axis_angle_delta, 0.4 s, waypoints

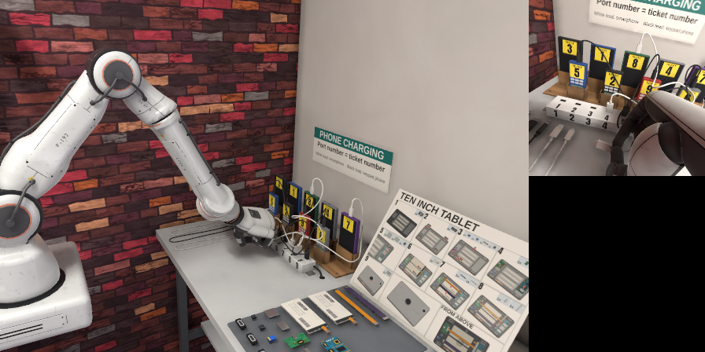R 695 126 27, 15 40 -90, 99 -13 10, 0, tips 24 56 155, 26 75 158, 9 62 90, -14 58 81, -31 58 73. Base. Camera 134 -944 662, 46 83 -32, 88 -48 3

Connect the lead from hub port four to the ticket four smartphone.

position: 0.5 -0.6 3.3; rotation: -0.70 -0.60 0.39 10.4; thumb: 0.2 0.7 -0.3; index: 0.2 -0.8 -0.5; middle: 0.0 0.2 -0.1; ring: -0.1 0.3 -0.2; little: 0.1 0.0 0.0
base: 0.0 0.0 0.0
